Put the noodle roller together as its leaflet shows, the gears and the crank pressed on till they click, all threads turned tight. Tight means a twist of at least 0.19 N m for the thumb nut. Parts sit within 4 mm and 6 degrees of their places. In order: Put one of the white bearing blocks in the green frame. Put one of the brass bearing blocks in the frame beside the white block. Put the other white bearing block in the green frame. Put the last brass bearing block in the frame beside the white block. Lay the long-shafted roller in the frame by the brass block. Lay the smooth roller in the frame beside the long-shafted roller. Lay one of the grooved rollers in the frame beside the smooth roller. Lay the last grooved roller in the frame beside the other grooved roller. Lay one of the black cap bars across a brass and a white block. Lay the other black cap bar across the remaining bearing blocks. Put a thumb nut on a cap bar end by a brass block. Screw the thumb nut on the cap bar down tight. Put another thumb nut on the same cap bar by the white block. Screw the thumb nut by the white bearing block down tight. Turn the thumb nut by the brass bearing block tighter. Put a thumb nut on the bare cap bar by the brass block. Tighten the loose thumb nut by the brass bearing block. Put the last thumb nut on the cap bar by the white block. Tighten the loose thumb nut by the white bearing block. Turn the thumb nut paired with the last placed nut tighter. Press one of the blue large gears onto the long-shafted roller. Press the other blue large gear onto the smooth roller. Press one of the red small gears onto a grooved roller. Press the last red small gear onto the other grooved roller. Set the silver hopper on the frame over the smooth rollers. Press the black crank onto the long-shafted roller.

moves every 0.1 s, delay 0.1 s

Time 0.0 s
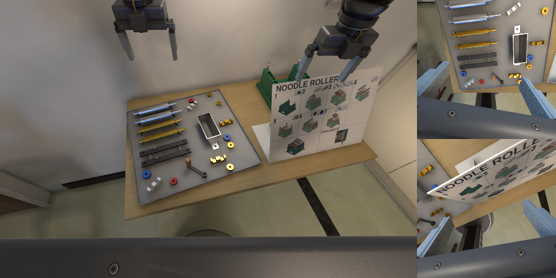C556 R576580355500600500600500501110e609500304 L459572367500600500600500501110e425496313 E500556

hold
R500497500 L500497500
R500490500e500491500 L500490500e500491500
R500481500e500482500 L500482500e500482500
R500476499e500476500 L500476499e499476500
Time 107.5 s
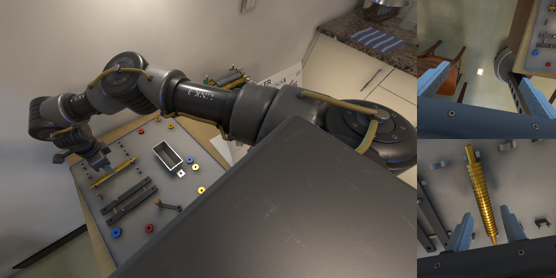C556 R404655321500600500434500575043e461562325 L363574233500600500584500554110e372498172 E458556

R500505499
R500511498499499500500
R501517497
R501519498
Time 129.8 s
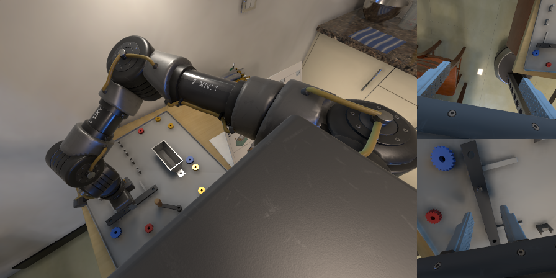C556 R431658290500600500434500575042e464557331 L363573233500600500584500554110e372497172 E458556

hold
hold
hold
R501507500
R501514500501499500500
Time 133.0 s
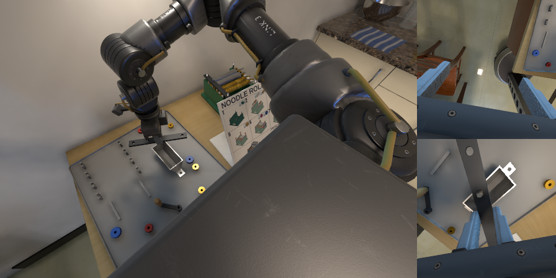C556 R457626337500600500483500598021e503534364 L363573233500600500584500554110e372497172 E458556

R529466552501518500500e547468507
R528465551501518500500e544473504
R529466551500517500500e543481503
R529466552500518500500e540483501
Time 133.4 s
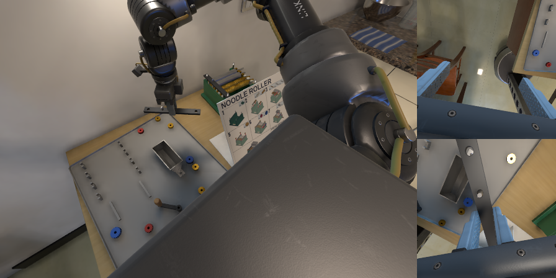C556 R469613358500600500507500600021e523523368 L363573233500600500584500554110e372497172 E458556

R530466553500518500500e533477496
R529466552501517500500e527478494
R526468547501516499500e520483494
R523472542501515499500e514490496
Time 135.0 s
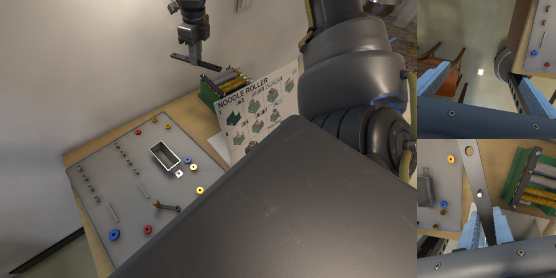C556 R487591392500600500544500590021e540510366 L363573233500600500584500554110e373497171 E458556

B500500460
R502499501 L501499501 B500500452
R501499500500501500500 B500500445
R501499500 B501500439
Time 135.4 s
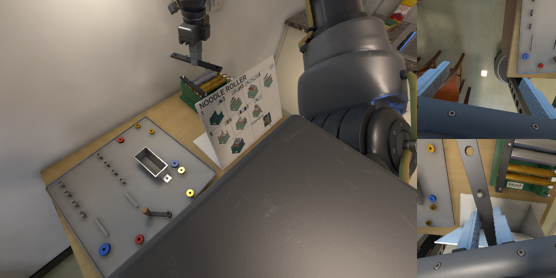C556 R487591392500600500545500590021e539510366 L363573233500600500584500554110e373497170 E458556

L501500501 B501500434
R501499500 B500500429
B500500423
B501500420
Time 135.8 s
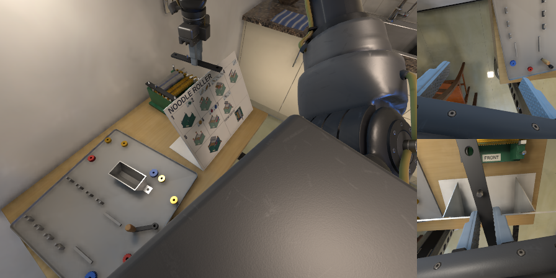C556 R488592392500600500545500589021e538510367 L363573234500600500584500554110e374497169 E458556

R502498499 B501500417
B501500416
B501500414
B501500415
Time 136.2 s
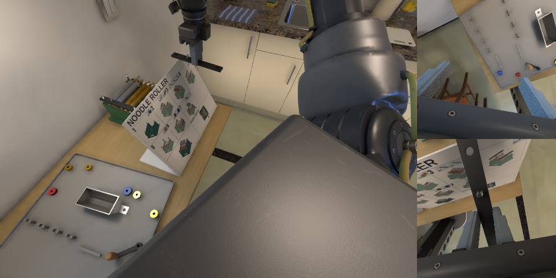C556 R488591392500600500545500589021e538510367 L363573234500600500584500554110e374497168 E458556

B501500417
B501500419
R500499499 B501500420
B500500424
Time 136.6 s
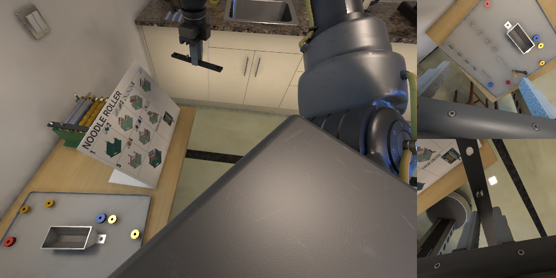C556 R488591392500600500545500589021e538510366 L363573234500600500584500554110e373497169 E458556

B500501427
B501501433
B501501438
B501501444
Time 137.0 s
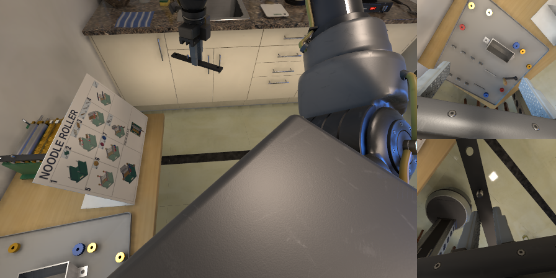C556 R488592392500600500545500589021e538510366 L363573234500600500584500554110e373497170 E458556

R499499499 B501501451
R499498499 L500500498 B501501459
B500501466
R499498499 B500501474
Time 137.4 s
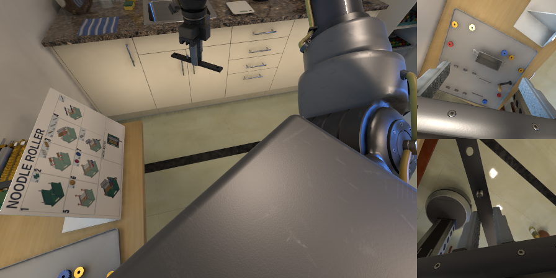C556 R488592392500600500545500589021e540510366 L363573234500600500584500554110e372497171 E458556

L500500498 B501501483
R498499499 L499500497 B501501492
L498500498 B505501497
B517501500
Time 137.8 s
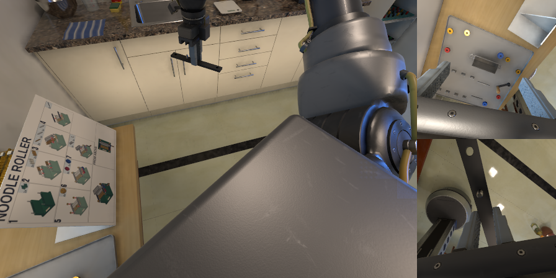C556 R487592392500600500545500589021e541510366 L363573233500600500584500554110e372497172 E458556

B533501499
B546500492
R495504506499499499500 B554499488
B555499490
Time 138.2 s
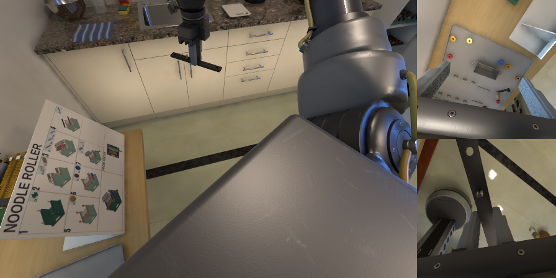C556 R487591392500600500545500589021e543510365 L363573233500600501584500554110e374497171 E458556

R501500501 B549499492
B539499493
B523499493
B508499496
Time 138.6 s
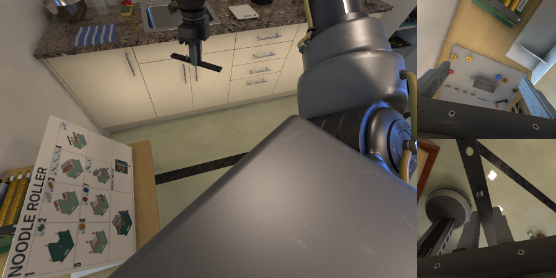C556 R487592391501600499544500590021e543510363 L363573233500600500584500554110e374497170 E458556

B500499504
B499499517
B500499527
R495499500 L497502499 B500499535
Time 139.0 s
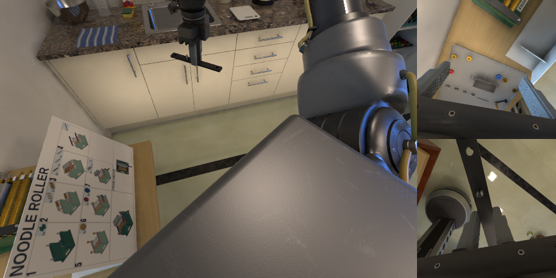C556 R487591392500600500544500590021e541510365 L362572233500600500584500554110e370497174 E458556

B500499541
B500499548
R501498498 B500499554
L502498498 B499499560
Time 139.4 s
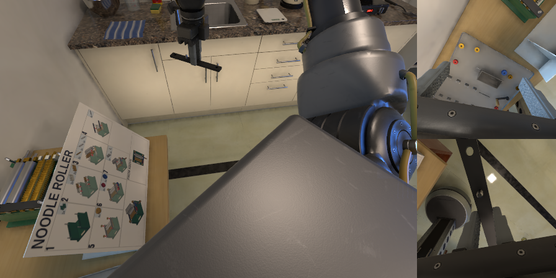C556 R487592392501600500544500590021e544510365 L363573233500600500584500554110e371497175 E458556

B499499566
L499501498 B500499571
R498499499 B500499576
B500499578
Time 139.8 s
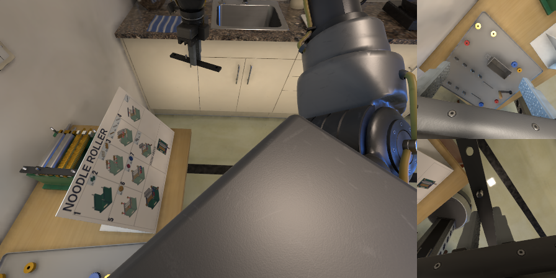C556 R486592392500600500544500590021e544510365 L363573233500600500584500554110e370497175 E458556

B500499582
B500499584
B499499584
B500499586
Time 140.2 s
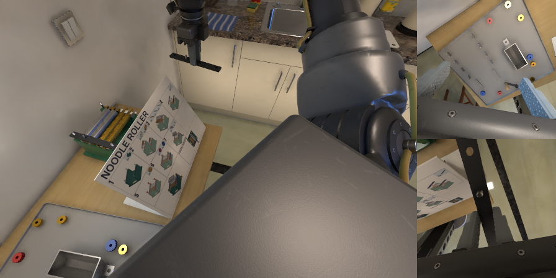C556 R486591392501600500544500590021e545510364 L363573233500600500584500554110e370498176 E458556

B500499584
B500499582
B500499581
L501499499 B500499578
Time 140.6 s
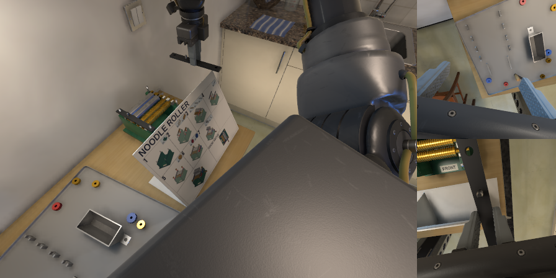C556 R486592392501600500544500590021e545510364 L363573233500600500584500554110e371498176 E458556

B500499573
B500499568
B501499564
B501499557
